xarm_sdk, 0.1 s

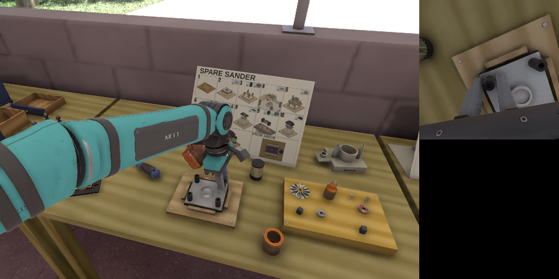R 626 -149 883, 0 -17 -99, -100 0 0, 22. Camera 138 -316 1434, 73 32 -60, 41 -91 1
arm.set_servo_cartesian([626.3, -149.2, 882.8, -180.0, -9.8, -90.3])
arm.set_gripper_position(173)

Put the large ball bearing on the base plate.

arm.set_servo_cartesian([626.2, -149.5, 886.6, -180.0, -9.8, -90.3])
arm.set_gripper_position(227)
